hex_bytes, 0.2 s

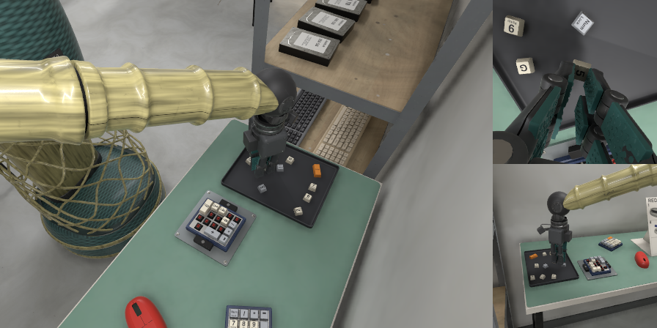R 59 598 424, 0 100 0, 39 0 -92, 13. Camera 658, 3 81 58, 100 -3 0

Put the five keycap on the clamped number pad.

70387F7337FB7FD6AEFFF
